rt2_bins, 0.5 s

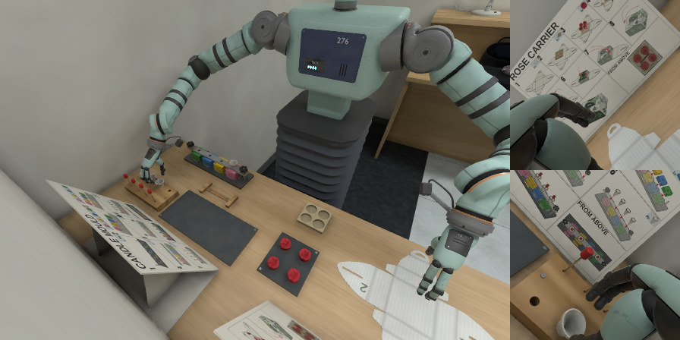R 511 -436 872, 0 0 -100, 100 -3 0, 39, tips 12 13 104, 20 65 105, 5 65 105. L 450 400 982, 0 0 -100, -100 0 0, 81, tips 13 10 103, 18 -89 104, 3 -89 105. Base. Camera 813 236 1467, -60 -43 -67, -56 83 -3

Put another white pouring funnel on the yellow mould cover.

0 127 128 127 128 128 128 131 128 128 128 128 128 128 128 128 128 128 128 128 128 128 128 0 128 128 128 128 128 128 128 128 128 128 128 128
